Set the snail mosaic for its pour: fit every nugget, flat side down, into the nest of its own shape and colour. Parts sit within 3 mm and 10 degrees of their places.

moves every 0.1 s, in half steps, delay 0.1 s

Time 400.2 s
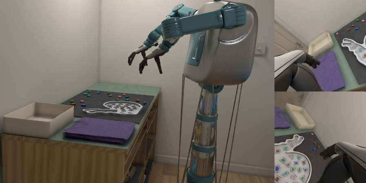C513 R506563748500600500401500486096t515488623i523605624m506606625e577468781 L521562652500600500599500514096t515512623i521394624m504394625e538502584

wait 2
Ri501500500
Ri502500500m501500500
Rm502500500
Rm502500500
hold
Ri501500500
hold
Ri500498501
R497502513500506500500t500505501i500491501m500494500 L501502488
R495506530500514500500t500511501i500486501m500488500 L502502470
R489516557500528500500t500511501i500488500m500488500 L505506439
R481526586500544500500t500513500i500490500m500488500 L506510407e513492408
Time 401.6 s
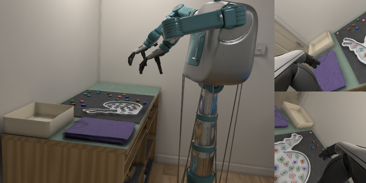C513 R505563751500600500400500491090t515493624i524596626m506601625e578469781 L522562649500600500599500514096t515512623i521394624m504394625e538502581

R478532606500554500500t500512500i500489500m500488500 L505514387e524488389
R476536611500558500500t500512500i500489500m500488500 L507516382e535486385
R475542614502558499500t500512500i500489500m500488500 L507516382e548486383
R476546616503558501500t500511500i500489500m500488500 L507518382e560484388
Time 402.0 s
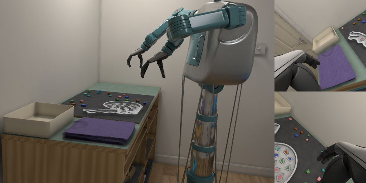C513 R500570772500600499404500528061t515508624i524582626m506585625e578476782 L524565627500600500599500514096t515512623i521394624m504394625e543500559

R476550616503558501500t500510500i500495500m500493500 L509520381e572484391
R474552617503558501500t500502500i500496500m500495500 L509522381e582482397
R477556613501556502500t500503500m500497500 L508524384e589482407
R479558608501554502500t500499500m500499500 L506522385e594480420
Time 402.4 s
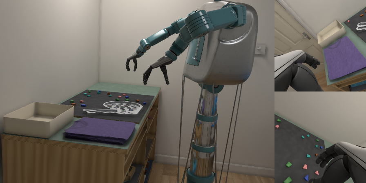C513 R494581797500600499425500566040t515519624i524573626m506574625e577497781 L526569601500600500599500514096t515512623i521394624m504394625e559497535

R482552588502544499500t500504499i500497499m500498499 L506524385e601484430
R486540561504532498500t500501500i500499500m500499500 L508526384e601486443
R491524536504518500500t500504499i500498499m500498499 L509530381
R496510513503508501500t500501500i500501500m500500501 L506530380
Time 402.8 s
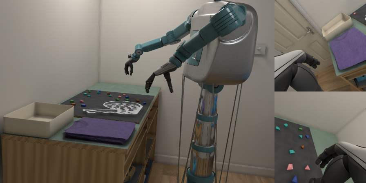C513 R490591815500600499450501586035t515521624i524571625m506572625e566515771 L528575576500600500599500513096t515512623i521394624m504394625e581493520

L509530381
L509532381
R500500500 L508534384
L507534386
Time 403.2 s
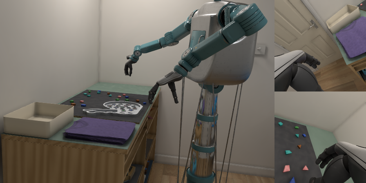C513 R490592817500600500453500588035t515522624i524571625m506572626e564517769 L530581550500600500599500514096t515512623i521394624m504394625e600491515

L506528402
L504520433
L503512462
hold
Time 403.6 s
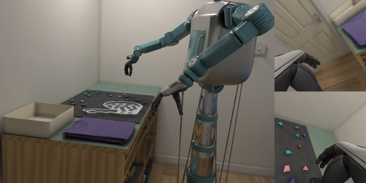C513 R490592817500600500453500588035t515522624i524571625m506572626e564517770 L532588530500600500599500514096t515512623i521394624m504394625e606490514

L499500498
hold
hold
L500500500
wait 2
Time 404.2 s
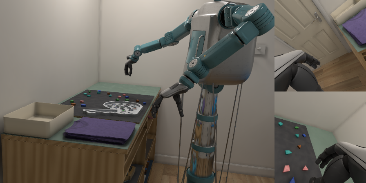C513 R490592817500600500453500588035t515522624i524571625m506572626e564517770 L532588528500600500599500514096t515512623i521394624m504394625e606491514

hold
Re505502504 Le506508499
R500498500
Re506504508 Le511510499
Re506506508 L498498501e511510499
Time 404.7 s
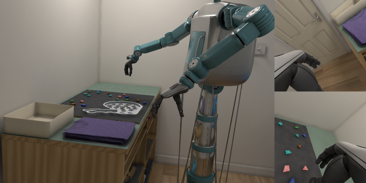C513 R490592817500600500453500588035t515522624i524571625m506572626e565517770 L532588528500600500599500514096t515512623i521394624m504394625e607492514

R500502500e506508508 L500500500e513512498
Re507506510 Le513512498
Re507508510 Le515516499
Re507510510 Le515518499
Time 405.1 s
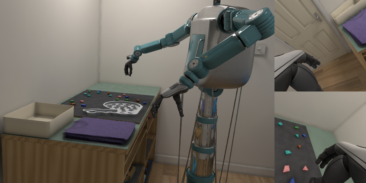C513 R490592817500600500453500588035t515522624i524571625m506572626e566518772 L532588528500600500599500514096t515512623i521394624m504394625e610494514

R500498500e508510512 Le518520500
Re508510512 Le518522500
Re508510512 L500498500e520524499
Re508510512 Le521526501
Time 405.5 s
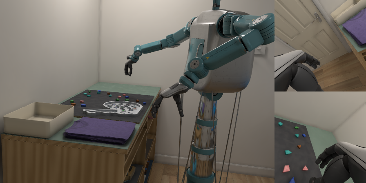C513 R490592817500600500453500588035t515522624i524571625m506572626e568520774 L532588528500600500599500514096t515512623i521394624m504394625e613499514

Re508512512 Le521530501
Re508512512 Le521532501
Re508512512 Le521534501
Re507512510 Le519536502
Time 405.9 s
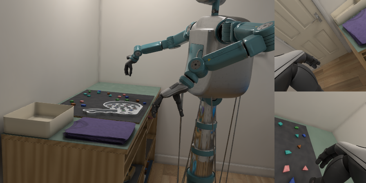C513 R490592817500600500453500588035t515522624i524571625m506572626e570523777 L532588528500600500599500514096t515512623i521394624m504394625e618505514

Re507512510 Le519536502
R500498500e507512510 Le519538502
Re506512508 Le517542503
Re504510507 Le515538503
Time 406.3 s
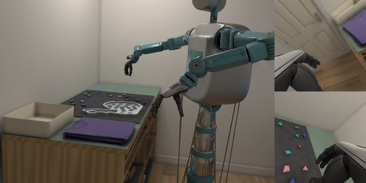C513 R490592817500600500453500588035t515522624i524571625m506572626e571526779 L532588528500600500599500514096t515512623i521394624m504394625e622513514

Re504508507 Le513534503
Re504510507 Le513538503
Re505510504 Le513544503
Re505508504 Le510538502
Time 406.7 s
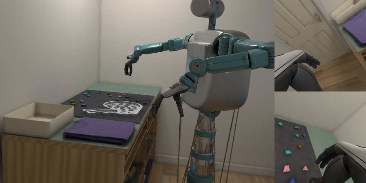C513 R490592817500600500453500588035t515522624i524571625m506572626e572528781 L532588528500600500599500514096t515512623i521394624m504394625e625521515

Re502506504 Le508536503
Re502506504 Le507538501
Re504506503 Le505532502
Re503506501 Le504528500
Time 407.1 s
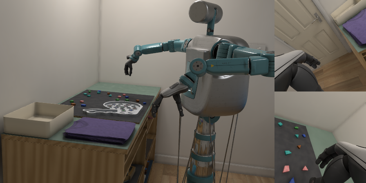C513 R490592817500600500453500588035t515522624i524571625m506572626e572529781 L532588528500600500599500514096t515512623i521394624m504394625e626530516

Re503504501 Le504526500
Re502504499 L500500500e503522501
Re499504498 Le502522499
Re501502497 Le501528502
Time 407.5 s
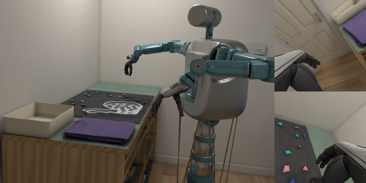C513 R490592817500600500453500588035t515522624i524571625m506572626e573530782 L532588528500600500599500514096t515512623i521394624m504394625e627535516

Re501506497 Le501540502
Re501508497 Le499544503
Re501508497 Le496538502
Re500506496 Le498532501
